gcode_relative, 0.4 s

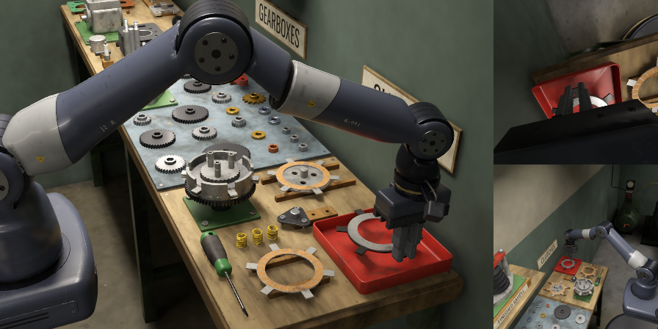R 649 -204 52, -1 0 -100, -100 1 1, 13. Base. Camera 83 -880 715, 33 79 -51, 92 -39 0

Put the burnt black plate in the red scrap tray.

G91 G1 X0.8 Y-1.2 Z-30.8 A-0.1 B0.1 C-0.5 S0.0
